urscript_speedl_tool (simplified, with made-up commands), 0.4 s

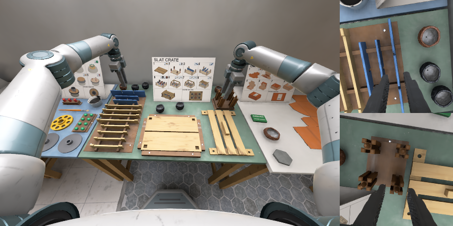R 345 464 561, 0 100 0, -3 0 -100, 44. L -316 460 675, 0 100 0, 3 0 100, 30. Base. Head 0 49. Camera 584, 0 75 66, 100 0 0

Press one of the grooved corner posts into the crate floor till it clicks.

right: speedl(in_tool([0.004, 0.000, 0.089, 0.00, 0.00, 0.00]), a=5)
right: rq_move(167)
left: speedl(in_tool([0.000, 0.000, 0.000, 0.00, 0.00, 0.00]), a=5)
left: rq_move(196)
set_base([0.000, 0.000, 0.000])
set_head([0.00, 0.00])
